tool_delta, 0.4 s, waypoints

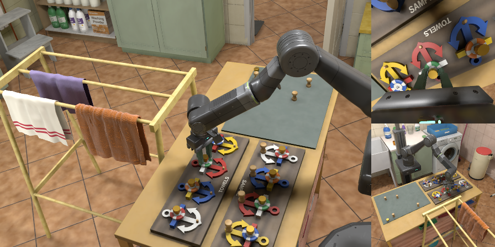R -51 1042 1058, 0 100 0, -74 0 -68, 31. Base. Camera 1109, -7 64 77, 99 12 0

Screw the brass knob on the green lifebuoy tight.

R500500499500499429488 B500499500
